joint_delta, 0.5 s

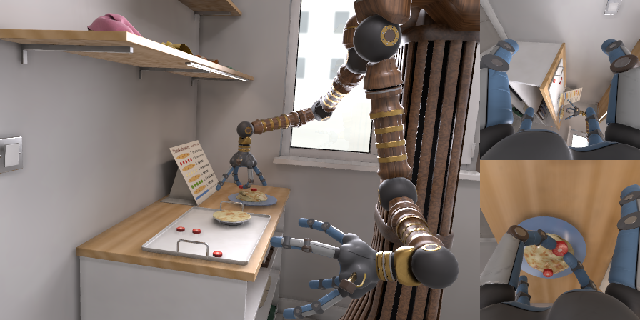R joints 75 62 -110 101 58 -78 80, 567 -414 84, 0 0 -100, 69 -72 0, 26, tips 0 -23 163, 134 0 167, 0 24 163, -134 0 167. L joints 25 -14 64 96 88 -107 131, 239 560 143, 92 -31 -25, 39 62 68, 195, tips 0 110 179, 110 0 179, 0 -110 179, -110 0 179. Torso joints 518. Base. Camera 213 1417 512, 20 -97 -16, -98 -21 5

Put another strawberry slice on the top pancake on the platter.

R541516500422533543380497t500501499i499500499m500498499r500500499 L500500500499499501499500m500500500 B500500500
